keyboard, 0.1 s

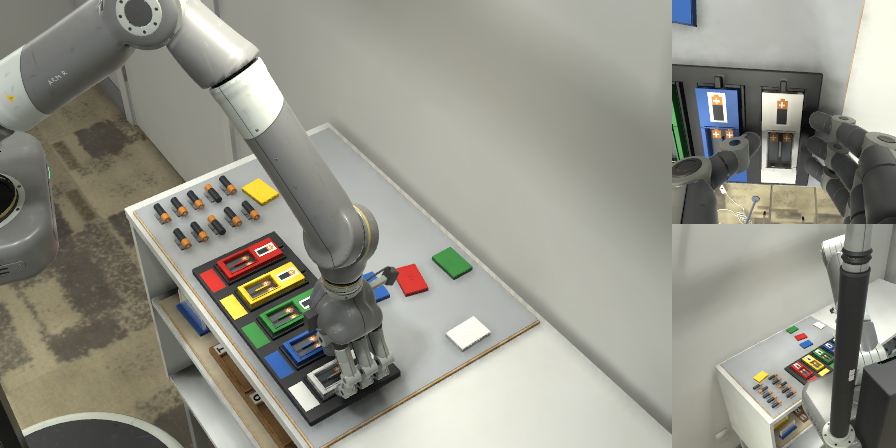R -13 1185 927, 0 100 0, 56 0 -83, 53, tips 0 -40 176, 30 37 178, 0 37 178, -30 37 178. Base. Camera 1248, -2 69 72, 100 2 0

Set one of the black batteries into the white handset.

> r7 x1
